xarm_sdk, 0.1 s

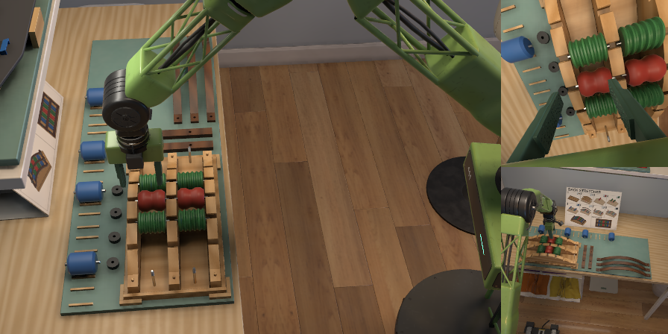R 912 85 937, 0 -6 -100, -98 -18 1, 66. Base. Camera 605 1011 2001, 5 -68 -73, -100 -9 1
arm.set_servo_cartesian([911.9, 84.8, 937.3, 179.6, -3.4, -79.4])
arm.set_gripper_position(539)
base.move(0.0, 0.0, 0.0)

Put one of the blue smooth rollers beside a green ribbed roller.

arm.set_servo_cartesian([957.9, 66.3, 935.8, 179.9, -2.6, -79.4])
